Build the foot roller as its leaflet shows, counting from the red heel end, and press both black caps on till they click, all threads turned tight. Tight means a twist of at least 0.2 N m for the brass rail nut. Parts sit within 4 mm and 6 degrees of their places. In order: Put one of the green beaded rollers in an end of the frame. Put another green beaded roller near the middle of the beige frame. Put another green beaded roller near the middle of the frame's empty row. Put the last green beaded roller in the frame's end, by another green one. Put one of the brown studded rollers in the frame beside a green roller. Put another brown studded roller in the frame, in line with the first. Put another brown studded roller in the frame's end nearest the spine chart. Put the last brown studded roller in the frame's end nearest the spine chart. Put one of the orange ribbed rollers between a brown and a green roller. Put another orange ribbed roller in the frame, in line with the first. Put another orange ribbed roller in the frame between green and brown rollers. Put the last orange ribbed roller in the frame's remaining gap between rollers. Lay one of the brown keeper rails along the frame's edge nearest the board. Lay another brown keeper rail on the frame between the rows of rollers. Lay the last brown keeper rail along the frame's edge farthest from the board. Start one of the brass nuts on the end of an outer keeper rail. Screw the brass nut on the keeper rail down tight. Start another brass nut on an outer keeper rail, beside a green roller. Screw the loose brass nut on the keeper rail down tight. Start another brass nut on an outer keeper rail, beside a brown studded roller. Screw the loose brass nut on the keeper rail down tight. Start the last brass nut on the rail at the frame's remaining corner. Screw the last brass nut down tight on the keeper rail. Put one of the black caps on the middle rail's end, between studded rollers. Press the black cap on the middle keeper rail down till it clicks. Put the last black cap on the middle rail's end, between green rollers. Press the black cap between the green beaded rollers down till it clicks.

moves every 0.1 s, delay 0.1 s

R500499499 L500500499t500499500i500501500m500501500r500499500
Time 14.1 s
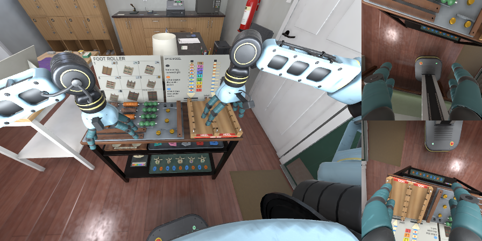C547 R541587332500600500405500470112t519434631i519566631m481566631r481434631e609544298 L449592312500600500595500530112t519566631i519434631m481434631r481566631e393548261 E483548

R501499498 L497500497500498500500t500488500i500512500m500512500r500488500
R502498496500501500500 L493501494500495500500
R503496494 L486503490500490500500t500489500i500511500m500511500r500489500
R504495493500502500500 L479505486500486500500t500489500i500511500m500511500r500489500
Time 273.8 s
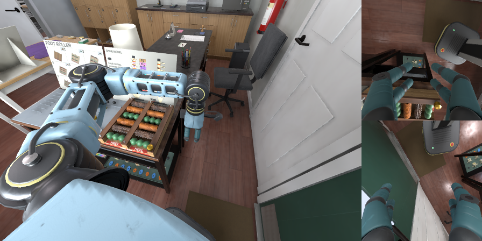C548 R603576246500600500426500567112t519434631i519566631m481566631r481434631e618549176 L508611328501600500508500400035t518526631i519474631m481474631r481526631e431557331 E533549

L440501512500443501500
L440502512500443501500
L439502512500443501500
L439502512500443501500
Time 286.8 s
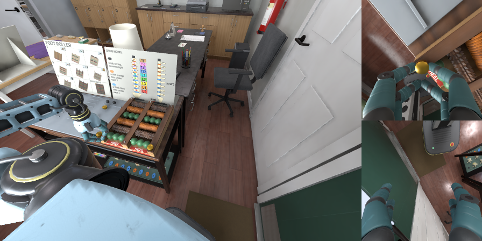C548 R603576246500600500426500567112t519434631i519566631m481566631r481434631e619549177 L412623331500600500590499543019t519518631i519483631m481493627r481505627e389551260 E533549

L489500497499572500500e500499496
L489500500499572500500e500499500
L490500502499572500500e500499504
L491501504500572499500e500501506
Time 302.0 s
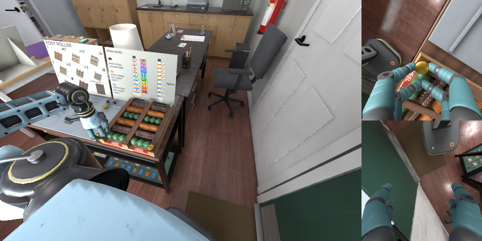C548 R603575246500600500426500567112t519434631i519566631m481566631r481434631e619549177 L415623335500600501506499600019t519518630i519483631m481495627r481505627e389552265 E533549

L499498487500573500500e501496488
L496498488500573500500t500482493i500527487m500515492r500485492e501497488
L494498489500573500500m500514492r500486492e501497488
L492498491500574500500i500526487e501497490
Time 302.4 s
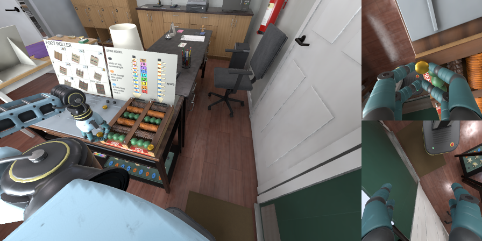C548 R603575246500600500426500567112t519434631i519566631m481566631r481434631e619549177 L414624332501600501573499569019t519518630i519483631m481495627r481505627e389551261 E533549

L491498493500574500500m500513493r500487493e501498492
L490498495500574500500e501497494
L489498497500573500500t499484494i500526488e501498497
L489498500500573500500m500512494r500488494e500499498
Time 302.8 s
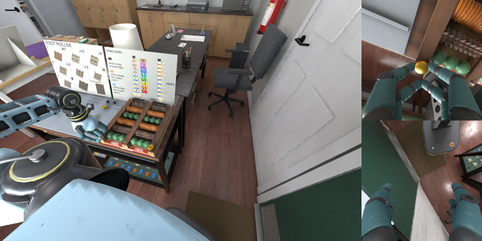C548 R603575246500600500426500567112t519434631i519566631m481566631r481434631e619549177 L410623331501600500599499489019t519517630i519482631m481495627r481505627e389550259 E533549

L490498502500573500500i501526488e500500502
L491498505500574500500i501525488e500499506
L492498506500572500500e500500508
L495498506500562500500t500486494i501525489m500511494r500489494e499502506
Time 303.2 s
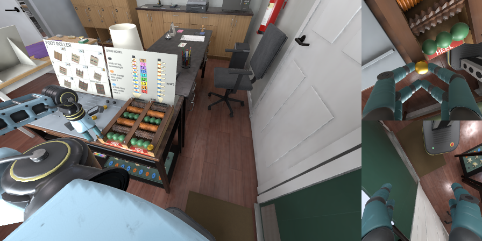C548 R603575246500600500426500567112t519434631i519566631m481566631r481434631e619549177 L407623333500600499557500418019t518517630i519482631m481494627r481505627e389550261 E533549

L497498505500548500500
L498498503500532500500t500486495r500490495
L499498501500519500500i501524489
Li501524489
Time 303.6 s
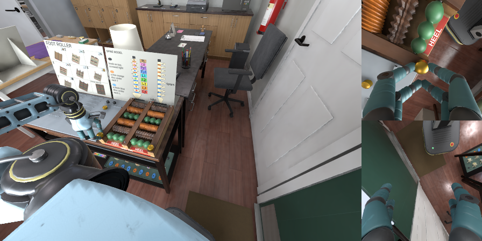C548 R603576246500600500426500567112t519434631i519566631m481566631r481434631e619549176 L406624335500600499514500401019t518518630i519482631m481494627r481506627e389551263 E533549

hold
hold
Li501524490m500510495
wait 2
Lt500493498i500512496m500505498r500495498
Lt500501500i500501500m500501500r500501500
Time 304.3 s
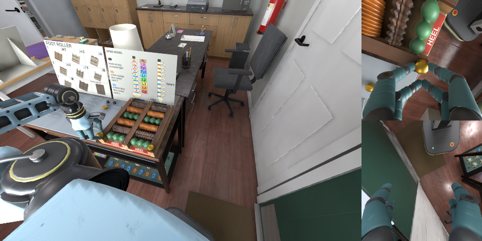C548 R603576246500600500426500567112t519434631i519566631m481566631r481434631e619549176 L406624335499600500512500401020t519518631i519481631m481494627r481506627e389551263 E533549

Lt500502500i500498500m500498500r500502500
Lt500504500i500496500m500496500r500504500
Lt500506500i500495499m500489501r500510501
L500499499500498500500i500495499m500487502r500513502
L500500497500487500500t500502501i500498500m500488503r500512503
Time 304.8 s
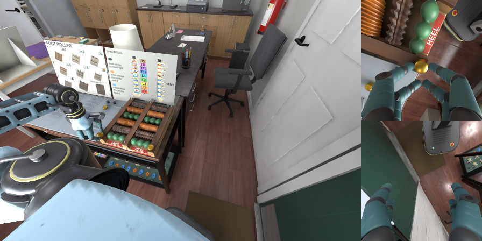C548 R603576246500600500426500567112t519434631i519566631m481566631r481434631e619549177 L406624335500600499513500401032t519524631i519476631m481485629r481515628e389551263 E533549

L501500495500473500500m500491502r500509502
L503500493500455500500i500501500r500505502e500501492
L505499491500441500500r500503501e501501493
L507499491500432500500m500498501e501501493
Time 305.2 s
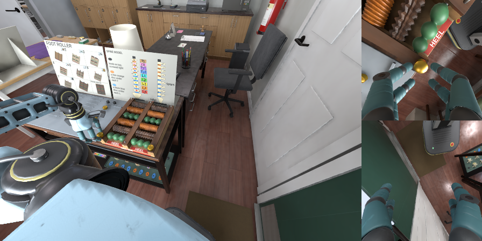C548 R603576246500600500426500567112t519434631i519566631m481566631r481434631e619549177 L407624333500600499546499411033t519524632i519475631m481477630r481523631e389551261 E533549

L508499492500428500500r500501500e501499495
L510500494500427500500e500501495
L511500496500426500500e500502499
L512500499500426500500e499502500
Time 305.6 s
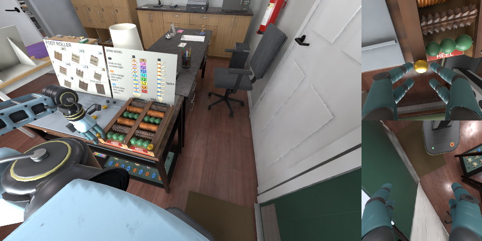C548 R603575246500600500426500567112t519434631i519566631m481566631r481434631e619549177 L410623331501600499597499475033t519524632i519475631m481476631r481524631e389550260 E533549

L512500501500426500500e499502503
L511500503500427501500e499502507
L510500506500427501500e499502510
L508499508500427501500e499503511
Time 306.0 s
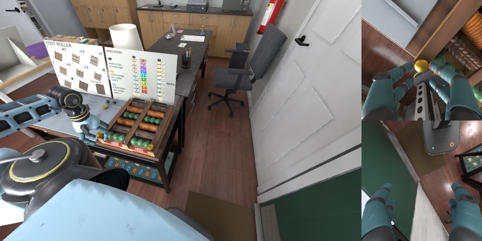C548 R603576246500600500426500567112t519434631i519566631m481566631r481434631e619549177 L414623331501600500582500557032t519524632i519475631m481475631r481524631e389551262 E533549

L506499509501427500500e500503512
L504499510501427500500e500504512
L501500511501426500500e500503512
L499500511500426500500e499504510
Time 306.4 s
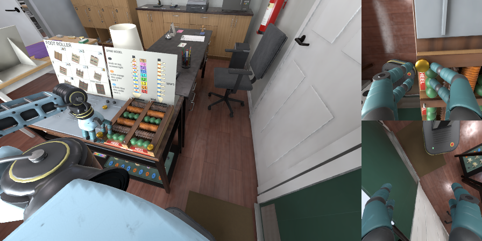C548 R603575246500600500426500567112t519434631i519566631m481566631r481434631e619549177 L416623335500600501511499599032t519524632i519475631m481475631r481524631e388552265 E533549

L497500511500426500500e500503511
L494499510500427500500e500503509
L492500508500427500500e500503506
L490499506500427501500e500502504
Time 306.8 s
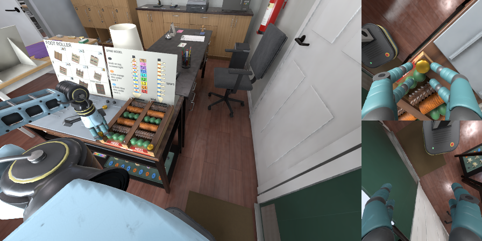C548 R603575246500600500426500567112t519434631i519566631m481566631r481434631e619549177 L414623339500600500431500573032t519524632i519475631m481475631r481524631e388553268 E533549

L489500503500427501500e500501502
L489499501500427501500e500502499
L489499499501429500500e500502496
L491499498501438500500e500501495
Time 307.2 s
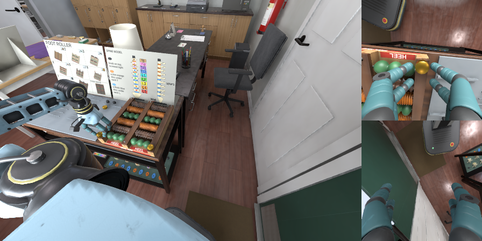C548 R603575246500600500426500567112t519434631i519566631m481566631r481434631e619549177 L410623340499600500401499485032t519524632i519475631m481475631r481524631e388554268 E533549

L492500497500451500500e500500496
L495500497500468500500
L497500498500481500500
hold
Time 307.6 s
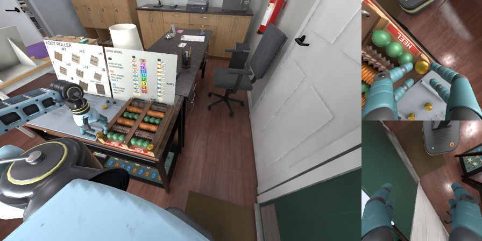C548 R603575246500600500426500567112t519434631i519566631m481566631r481434631e619549177 L408623339500600500418500443032t519524632i519475631m481475631r481524631e388554267 E533549

L500499499
hold
hold
hold
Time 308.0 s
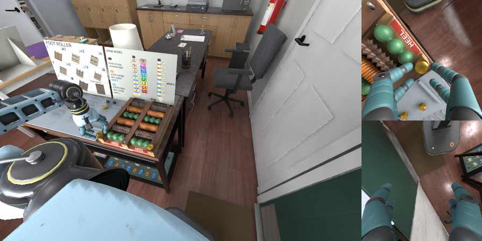C548 R603575246500600500426500567112t519434631i519566631m481566631r481434631e619549177 L408623339500600500420500441032t519524632i519475631m481476631r481524631e388554267 E533549

Lt500494500i500505500m500506500r500495500
hold
Lt500494499i500505500
Lt500499499i500505500m500506500r500496500
Li500501500r500496500
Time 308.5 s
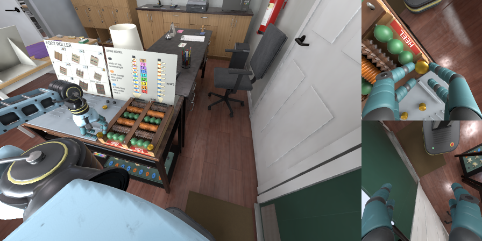C548 R603575246500600500426500567112t519434631i519566631m481566631r481434631e619549177 L408623339500600500419500441024t519520631i519480631m481483631r481519631e388554267 E533549

L500500500500502500500t500498500m500501500r500499500
L502500500500512500500t500486496i500518494m500516493r500484494
L504500501500525500500t500476489i500533482m500531482r500470483
L506499502500541500500t500471484i500541473m500537474r500464475e500500504
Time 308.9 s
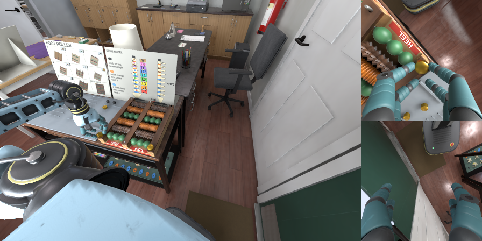C548 R603575246500600500426500567112t519434631i519566631m481566631r481434631e619549177 L409623339500600500410500456020t519518631i519482631m481496626r481506626e388553267 E533549

L509499502500554500500t500474487i500537478m500523484r500477485e500500505
L510498501500562500500t500477489i500534481m500520487r500480488e500501504
L511498499500565500500t500478489i500532482m500518488r500482489e500500503
L511498497500566500500t500479490i500531483m500517489r500483490e500500501
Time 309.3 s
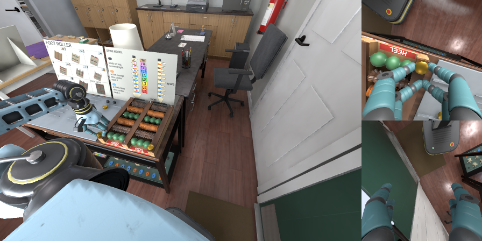C548 R603575246500600500426500567112t519434631i519566631m481566631r481434631e619549177 L412624340500600500401500516019t519517631i519482630m481496626r481506626e389553268 E533549

L511498495500566500500i500530484m500516490e500499499
L510498493500567500500r500484490e500498497
L508498491500567500500e500497494
L507498490500567500500t500479491i500530485r500484491e500497493
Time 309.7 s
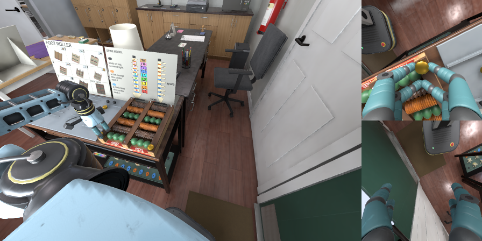C548 R603575246500600500426500567112t519434631i519566631m481566631r481434631e619549177 L415624338500600500441500581019t519518631i519482630m481496626r481506626e389553268 E533549

L505498489500566500500e500497491
L503498488500566500500e501497492
L501498488500566500500e501497491
L499498488500567500500e501497490
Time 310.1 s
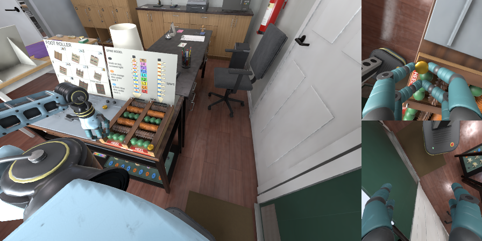C548 R603575246500600500426500567112t519434631i519566631m481566631r481434631e619549177 L415623335500600501515499599019t519518631i519482631m481496626r481506626e389552265 E533549

L497498488500567500500e501497489
L495498489500567500500e501497489
L494498491500564500500e501497491
L494498492500555500500t499480491i501529485m500515491r500485491e501498492
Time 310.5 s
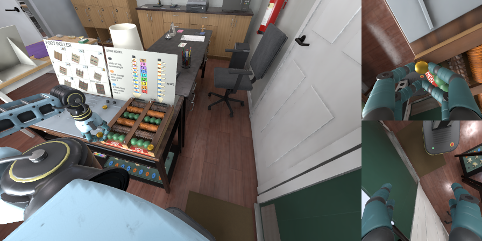C548 R603575246500600500426500567112t519434631i519566631m481566631r481434631e619549177 L413624332500600500585500553019t519517631i519482631m481496626r481506626e389551261 E533549

L495498494500544500500e501498495
L497498496500529500500
L499498496500517500500
L500498497500508500500
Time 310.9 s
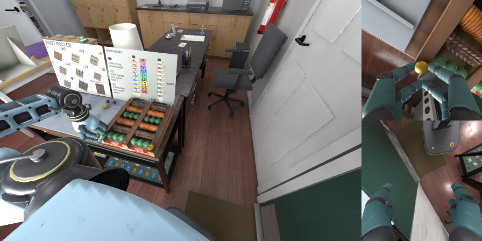C548 R603575246500600500426500567112t519434631i519566631m481566631r481434631e619549176 L412624331500600500597500523019t519517630i519482631m481496626r481506626e389550260 E533549

hold
hold
L501498497
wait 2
L499498497500512500500
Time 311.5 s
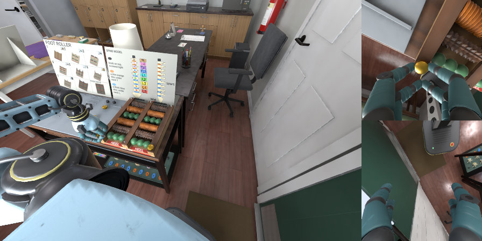C548 R603575246500600500426500567112t519434631i519566631m481566631r481434631e619549176 L412624331500600500598500520019t519517630i519482631m481496626r481506626e389550260 E533549

L497498497500526499500
L494498498500543499500e500500497
L492498499500555499500e500502498
L491498501500563500500i501530484r500484491e500502500
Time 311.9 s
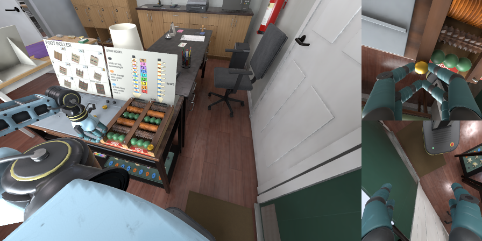C548 R603576246500600500426500567112t519434631i519566631m481566631r481434631e619549177 L410624331501600499598499478019t519517630i519482631m481496626r481506626e389550260 E533549

L491498503500564500500e500499502
L493498503500556500500e500499503
L495498503500545499500e500499503
L497498502500530499500e499501500
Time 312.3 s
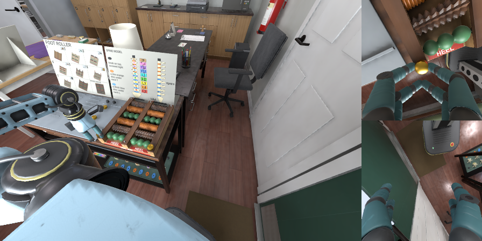C548 R603575246500600500426500567112t519434631i519566631m481566631r481434631e619549177 L408623333500600499563499423019t519517630i519482631m481496626r481506626e389550261 E533549

L497498500500518500500
hold
hold
hold
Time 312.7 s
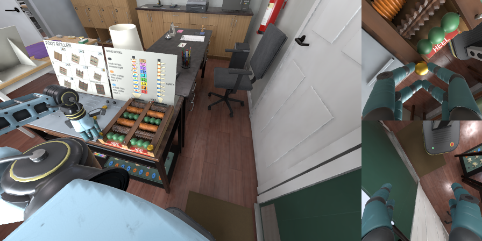C548 R603576246500600500426500567112t519434631i519566631m481566631r481434631e619549176 L407624333500600499551499414018t519516630i519482631m481496626r481506626e389551262 E533549

Li501531484m500516491
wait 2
Lt500490497i501516494m500509496r500492496
Lt500499500i500499500m500500499r500501500
Lt500502500i500498500m500498500r500502500
Lt499504500i500496500m500496500r500504500
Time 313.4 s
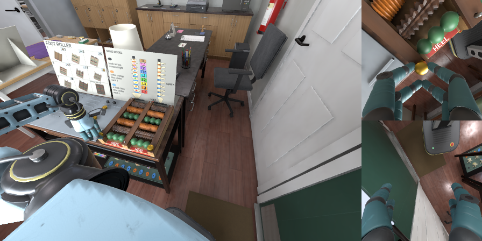C548 R603576246500600500426500567112t519434631i519566631m481566631r481434631e619549177 L407624333500600499550499413024t520519631i519479631m481494627r481508627e389551262 E533549

Lt499506500i500495500m500489502r500509502
L499498499t499507500i500495500m500486503r500512503
L500488499t500503500i500498500m500487503r500511503
L499478501500497500500t500501500m500491502r500509502
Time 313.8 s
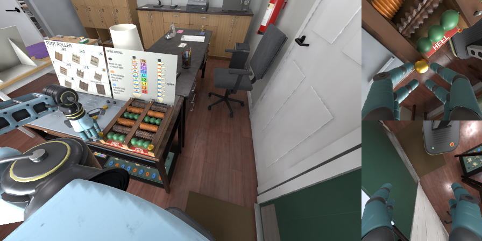C548 R603576246500600500426500567112t519434631i519566631m481566631r481434631e619549177 L407622333500600499550499414034t519525631i519474631m481480630r481520630e389550261 E533549

L496477508500484500500i500501500m500494502
L492483516500468500500r500504501e499501511
L488491524500453500500e499503521
L486496529500445500500e499504524
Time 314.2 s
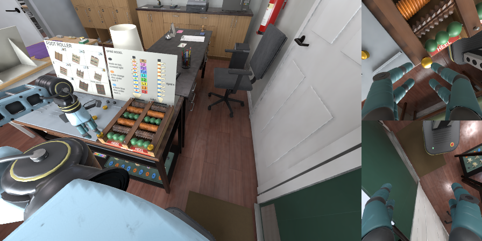C548 R603576246500600500426500567112t519434631i519566631m481566631r481434631e619549177 L405616338500600499574499433033t519525631i519475631m481476631r481524631e388550264 E533549

L485499531501441500500m500499500e500502526
L485500531501440501500e501501527
L485499530501440501500e502501528
L486499530501440501500e503502528
